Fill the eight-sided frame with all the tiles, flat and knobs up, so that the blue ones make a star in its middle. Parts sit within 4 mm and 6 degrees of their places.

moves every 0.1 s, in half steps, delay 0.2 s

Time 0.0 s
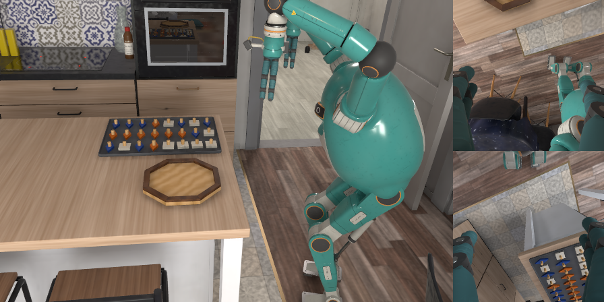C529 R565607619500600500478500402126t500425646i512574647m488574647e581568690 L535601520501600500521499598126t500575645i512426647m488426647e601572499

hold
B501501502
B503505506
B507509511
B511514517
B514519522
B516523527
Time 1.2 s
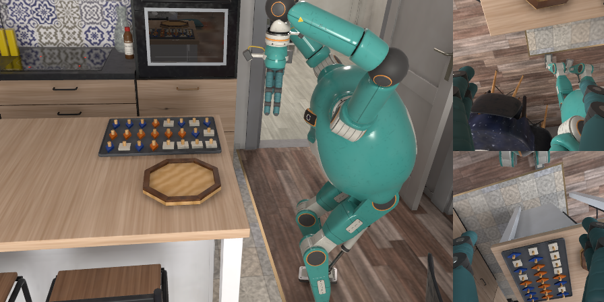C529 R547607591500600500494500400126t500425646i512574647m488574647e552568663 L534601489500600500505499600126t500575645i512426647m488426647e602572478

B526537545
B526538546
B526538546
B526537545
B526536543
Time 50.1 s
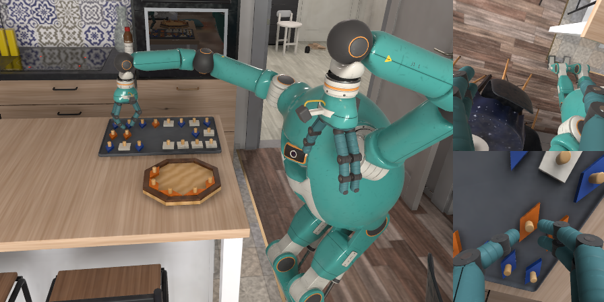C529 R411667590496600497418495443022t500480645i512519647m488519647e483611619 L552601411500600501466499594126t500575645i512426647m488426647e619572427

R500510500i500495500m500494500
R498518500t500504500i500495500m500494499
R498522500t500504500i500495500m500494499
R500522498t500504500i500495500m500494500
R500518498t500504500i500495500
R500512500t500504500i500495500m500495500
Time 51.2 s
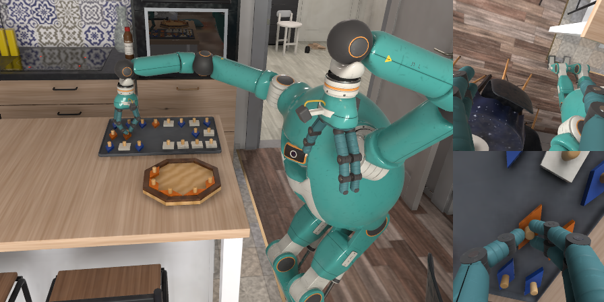C529 R411673590496600497418495443004t500487645i512508647m488508647e483614619 L552601411500600501466499594126t500575645i512426647m488426647e619572427

R500484500
R500466500e501482496
R504452497e505476495
R510448490500498500500e508472498
R530462476500494500500e511480514
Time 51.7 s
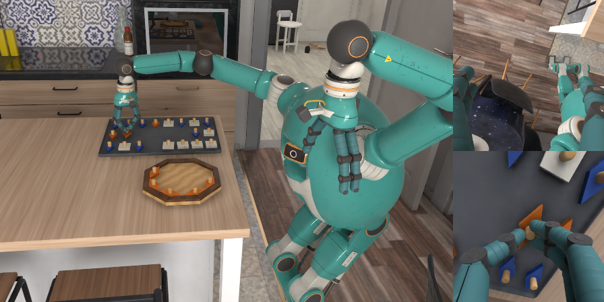C529 R411667590495600497418495443004t500488645i512509647m488509647e483610619 L552601411500600501466499594126t500575645i512426647m488426647e619572427

R549474460500492500500e518484527
R566492450500490500500e518486531
R574496441500490500500e520486529
R577498436500488498500e514488518
R579502436500488498500e511490512
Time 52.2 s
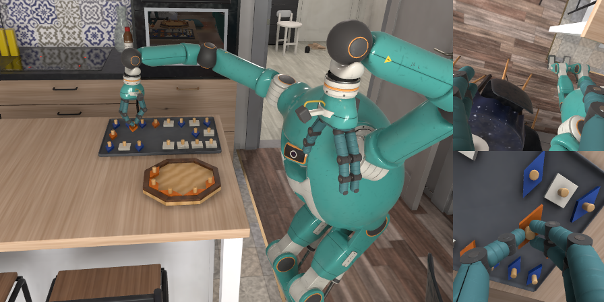C529 R423660580495600497422494438004t500488645i512509647m488509647e488605625 L552601411500600501466499594126t500575645i512426647m488426647e619572427

R577498436500488498500
R577500438500488498500
R579500438500488500500
R579500438500488500500
R577500436500488498500
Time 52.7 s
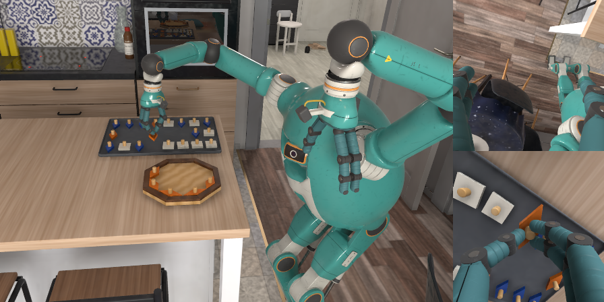C529 R445660562496600497429495429004t500488645i512509647m488509647e489603626 L552601411500600501466499594126t500575645i512426647m488426647e619572427

R577500436500488498500e491488473
R577500436500488498500e490484467
R577500436500488498500e489484463
R577500438500488500500
R577502438500488500500
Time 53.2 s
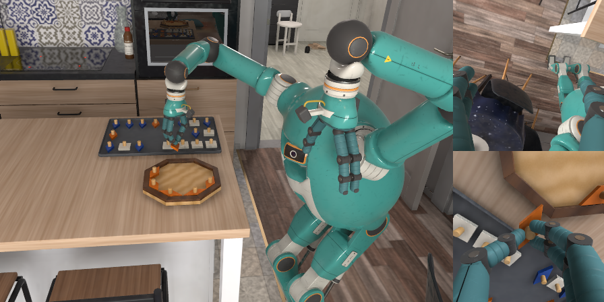C529 R466660544496600497438495422004t500488645i512509647m488509647e487600618 L552601411500600501466499594126t500575645i512426647m488426647e619572427

R574500439500488498500
R570504443500488498500
R556508454500490500500
R542508465500494500500
R524506479
